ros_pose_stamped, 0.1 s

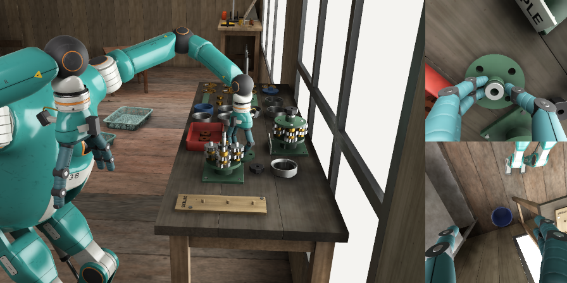R 387 -299 247, 1 1 -100, 0 100 1, 126, tips 0 -75 146, 12 74 147, -12 74 147. L 504 398 24, 0 0 -100, 87 -50 0, 26, tips 0 21 144, 12 -21 146, -12 -22 146. Base. Camera 841 -865 633, -30 86 -41, 94 33 1
right_pose: {position: {x: 0.3869, y: -0.2987, z: 0.2472}, orientation: {x: 0.000, y: 1.000, z: 0.003, w: 0.003}}
right_gripper: {position: 0.1261}
right_thumb: {thumb_x: 0.0000, thumb_y: -0.0749, thumb_z: 0.1456}
right_index: {index_x: 0.0115, index_y: 0.0736, index_z: 0.1467}
right_middle: {middle_x: -0.0115, middle_y: 0.0736, middle_z: 0.1467}
left_pose: {position: {x: 0.5042, y: 0.3977, z: 0.0241}, orientation: {x: 0.865, y: 0.502, z: -0.001, w: 0.000}}
left_gripper: {position: 0.0259}
left_thumb: {thumb_x: 0.0000, thumb_y: 0.0212, thumb_z: 0.1442}
left_index: {index_x: 0.0115, index_y: -0.0212, index_z: 0.1455}
left_middle: {middle_x: -0.0115, middle_y: -0.0223, middle_z: 0.1459}
base: {forward: 0.0000, left: 0.0000, turn_left: 0.000}

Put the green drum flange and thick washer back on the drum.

right_pose: {position: {x: 0.3869, y: -0.2988, z: 0.2472}, orientation: {x: 0.000, y: 1.000, z: 0.003, w: 0.003}}
left_pose: {position: {x: 0.5043, y: 0.3977, z: 0.0271}, orientation: {x: 0.865, y: 0.502, z: -0.001, w: 0.001}}
left_gripper: {position: 0.0108}
left_thumb: {thumb_x: 0.0000, thumb_y: 0.0071, thumb_z: 0.1392}
left_index: {index_x: 0.0115, index_y: -0.0094, index_z: 0.1421}
left_middle: {middle_x: -0.0115, middle_y: -0.0089, middle_z: 0.1415}
base: {forward: 0.0000, left: -0.0001, turn_left: 0.000}
